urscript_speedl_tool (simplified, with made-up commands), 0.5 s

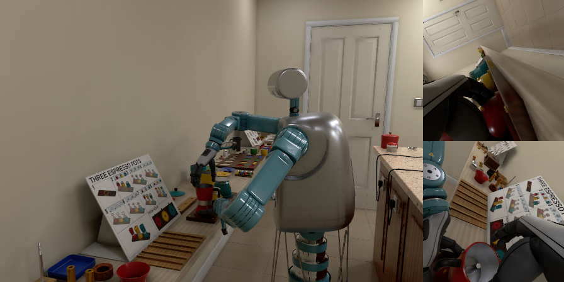R -27 393 1400, 0 100 1, -70 0 -71, 87, tips 15 -4 124, 24 98 126, 6 98 125. L -25 511 1394, -76 34 55, -55 9 -83, 65, tips 15 -7 125, 24 -89 125, 6 -85 125. Base. Camera 551, 0 16 99, 100 0 0

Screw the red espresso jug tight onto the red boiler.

right: speedl(in_tool([-0.002, 0.002, 0.000, 0.01, 0.00, -1.60]), a=5)
right: rq_move(23)
right: set_thumb([0.000, 0.000, 0.000])
right: set_index([0.000, 0.000, 0.000])
right: set_middle([0.000, 0.000, 0.000])
left: speedl(in_tool([0.000, 0.000, 0.000, 0.00, 0.00, 0.00]), a=5)
left: rq_move(122)
left: set_thumb([0.000, 0.000, 0.000])
left: set_index([0.000, 0.000, 0.000])
left: set_middle([0.000, 0.000, 0.000])
set_base([0.000, 0.000, 0.000])
